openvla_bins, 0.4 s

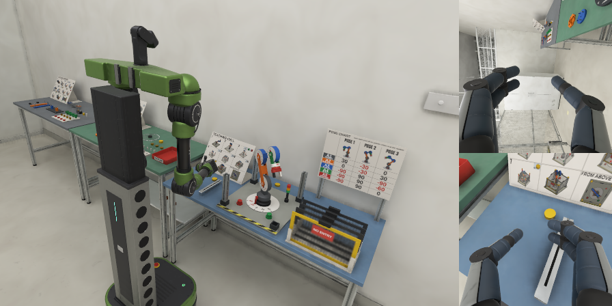R -168 125 1944, 7 23 97, 99 13 -10, 39, tips 0 -28 146, 12 27 147, -12 27 146. L -873 -196 1908, -66 -28 69, -1 93 36, 49, tips 0 34 146, 12 -33 146, -12 -32 146. Base. Camera 1842, 6 -91 -41

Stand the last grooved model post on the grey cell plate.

155 143 145 61 142 166 78 128 128 128 128 128 128 128 128 128 128 128 128 128 128 128 100 128 128 128 128 128 128 128 128 128 128 128 128
